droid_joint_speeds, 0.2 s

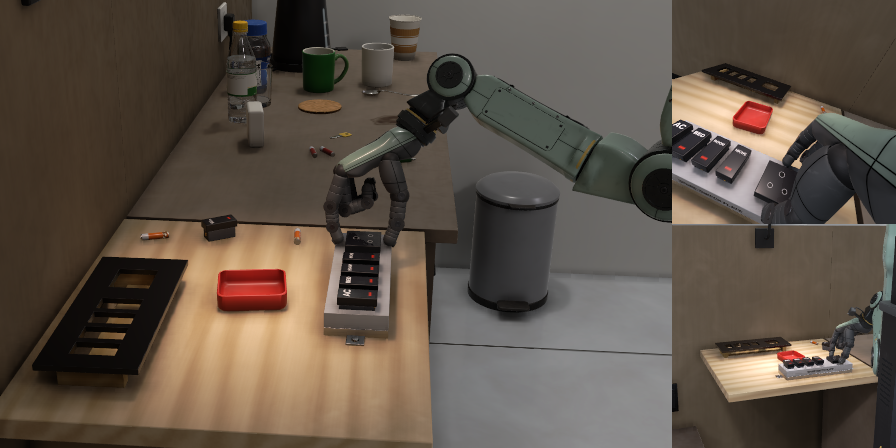R joints 23 2 108 32 -83 -18, 548 -40 53, -3 35 -94, 100 10 0, 38, tips 20 18 148, 19 95 150, 8 54 76, -13 52 67. Torso joints 630. Base. Camera 393 1212 625, 14 -90 -40, -99 -16 2

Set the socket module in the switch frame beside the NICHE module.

[0.00, 0.02, 0.13, -0.01, -0.12, 0.08, 0.65, 0.000, 0.000, 0.000, 0.000, 0.000, 0.000, 0.000, 0.000, 0.000, 0.000, 0.000, 0.000, 0.000, 0.000, 0.000, 0.00]
